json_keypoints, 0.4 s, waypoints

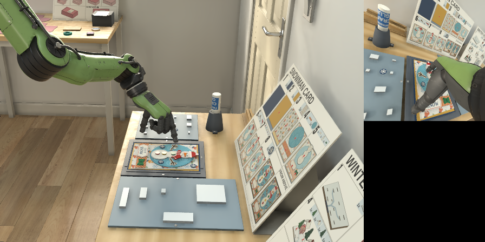R 343 -537 42, 3 0 -100, -12 -99 0, 70, tips 15 -11 123, 15 105 124, 6 42 77, -10 40 66. Base. Camera -663 -1015 645, 83 33 -45, 38 -92 2
{"arm": {"points": [339.2, -537.0, 161.7, 347.9, -492.6, 41.8, 337.1, -582.2, 41.7], "thumb": [15.4, -11.5, 123.0], "index": [15.4, 105.2, 123.9], "middle": [6.0, 42.3, 77.2], "ring": [-9.7, 40.1, 66.0]}, "base": [0.0, 0.0, 0.000]}

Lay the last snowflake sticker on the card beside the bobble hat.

{"arm": {"points": [321.9, -542.2, 162.3, 330.7, -510.0, 41.7, 320.1, -580.4, 43.1], "thumb": [15.3, 4.1, 123.6], "index": [15.3, 94.5, 125.8], "middle": [6.0, 43.8, 74.4], "ring": [-9.7, 40.1, 66.1]}}
